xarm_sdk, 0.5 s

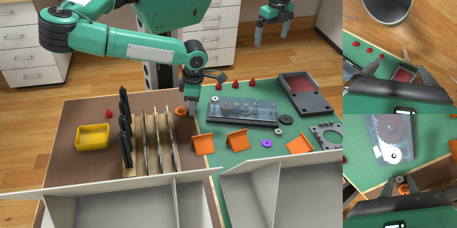R 521 -141 20, 0 0 -100, 82 -58 0, 38. L 451 218 153, 0 0 -100, 0 100 0, 110. Camera 1158 -494 673, -67 29 -68, 43 90 -5
right.set_servo_cartesian([521.4, -141.3, 20.5, 179.9, 0.0, 54.8])
right.set_gripper_position(291)
left.set_servo_cartesian([451.0, 217.6, 153.1, -180.0, -0.2, -179.9])
left.set_gripper_position(850)

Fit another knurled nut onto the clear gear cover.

right.set_servo_cartesian([520.5, -141.1, 15.1, 179.9, -0.1, 54.8])
right.set_gripper_position(0)
left.set_servo_cartesian([450.9, 217.7, 153.1, -180.0, -0.1, -179.9])
